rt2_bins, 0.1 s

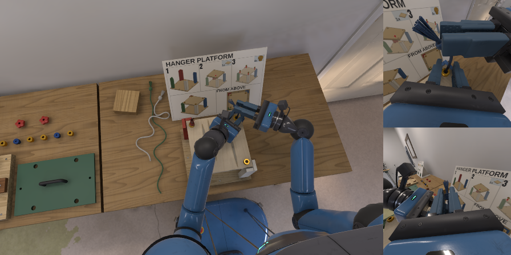R 509 -45 1134, 56 82 -7, 83 -56 0, 14. L 502 -49 1062, 60 -66 -45, -74 -67 0, 27. Base. Camera 175 172 1940, 33 -5 -94, -16 -99 -1

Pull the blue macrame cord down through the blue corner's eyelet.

0 128 129 123 127 130 130 225 117 139 132 131 133 128 147 128 128 128
